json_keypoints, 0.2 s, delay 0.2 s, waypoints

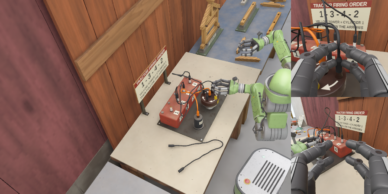R 491 -276 242, 50 86 -5, 87 -50 0, 23, tips 19 -20 147, 18 20 146, -18 19 147, -18 -20 147. L 509 19 152, 90 43 0, 43 -90 -1, 3, tips 18 7 147, 18 -11 148, -18 -12 147, -18 11 146. Base. Camera -131 1077 1423, 54 -42 -73, -73 -66 -16
{"right": {"points": [430.9, -380.1, 248.1, 472.0, -265.5, 241.7, 509.7, -287.2, 241.9], "thumb": [18.7, -19.9, 146.5], "index": [18.4, 19.6, 146.5], "middle": [-18.4, 19.5, 147.0], "ring": [-18.4, -19.8, 146.7]}, "left": {"points": [401.0, -32.9, 152.6, 514.3, 8.4, 152.3, 504.6, 28.7, 152.6], "thumb": [18.1, 7.1, 147.5], "index": [18.4, -11.5, 148.0], "middle": [-18.4, -11.9, 146.7], "ring": [-18.4, 10.7, 145.9]}, "base": [0.0, 0.0, 0.000]}

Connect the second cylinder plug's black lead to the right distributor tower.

{"right": {"points": [432.3, -380.8, 247.4, 473.1, -266.0, 240.7, 511.4, -288.1, 240.9], "thumb": [18.0, -19.8, 147.0], "index": [18.4, 20.3, 146.4], "middle": [-18.4, 19.8, 146.5], "ring": [-18.4, -19.8, 147.0]}, "left": {"points": [401.4, -32.3, 151.4, 514.2, 10.0, 149.6, 505.6, 28.0, 150.0], "thumb": [18.2, -24.0, 127.0], "index": [18.4, 33.1, 116.8], "middle": [-18.4, 27.9, 119.8], "ring": [-18.4, -26.9, 120.3]}, "base": [0.0, 0.1, 0.000]}
